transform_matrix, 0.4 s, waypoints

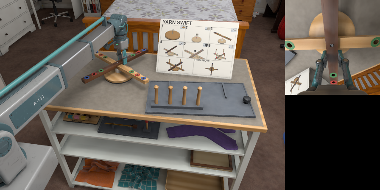R 846 -178 86, -1 0 -100, 58 82 0, 29. Base. Camera -293 -534 778, 76 17 -62, 18 -98 -4
matrix: -0.818 0.575 -0.007 0.846 0.575 0.818 0.005 -0.178 0.009 0.000 -1.000 0.086; gripper: 0.029
base: 0.000 0.000 0.000

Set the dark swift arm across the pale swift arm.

matrix: -0.818 0.575 -0.006 0.846 0.575 0.818 0.003 -0.178 0.007 0.000 -1.000 0.081; gripper: 0.000
